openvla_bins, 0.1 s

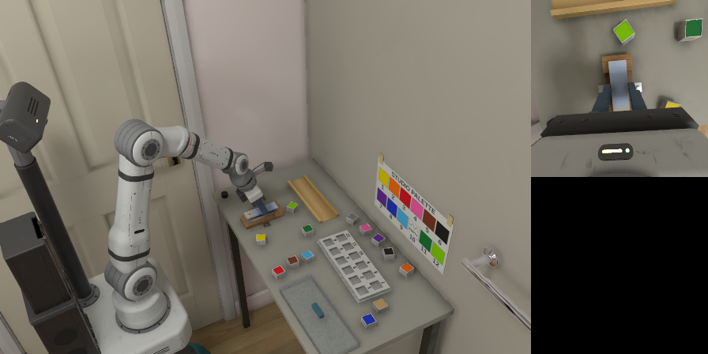R -12 100 1750, 37 63 69, 41 55 -73, 32. Base. Camera 2022, -7 -78 -63

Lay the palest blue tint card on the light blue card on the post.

128 129 129 128 128 128 72 128 128 128
